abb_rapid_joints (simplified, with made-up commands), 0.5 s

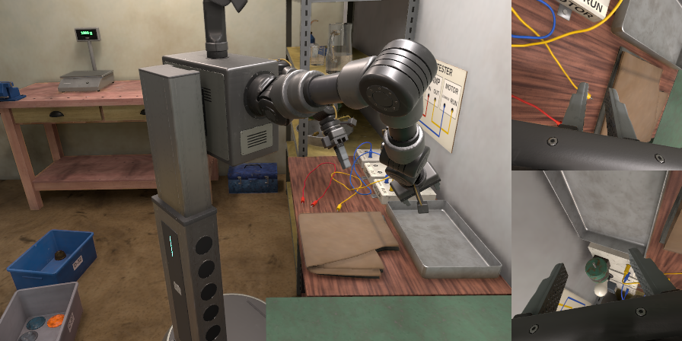R joints 32 115 -87 133 13 -10 31, 341 -527 155, 73 12 -67, -61 55 -57, 77. L joints 85 -11 -94 92 -53 -9 -23, 385 -232 135, -5 -56 -83, -51 -70 51, 22. Torso joints 755. Base. Camera -604 -981 672, 57 71 -41, 77 -63 -3
T_ROB_R: MoveAbsJ [32.0,115.0,-86.7,132.5,12.9,-10.3,31.3], v10, fine, tool0;
T_ROB_R: g_MoveTo 76.6;
T_ROB_L: MoveAbsJ [84.7,-10.8,-93.9,92.1,-52.9,-8.8,-22.7], v10, fine, tool0;
T_ROB_L: g_MoveTo 22.3;
Set_torso [754.9];
Set_base [0.0,0.0,0.0];

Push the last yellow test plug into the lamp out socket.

T_ROB_L: MoveAbsJ [87.9,-13.5,-103.7,86.0,-43.9,7.6,-73.3], v80, fine, tool0;
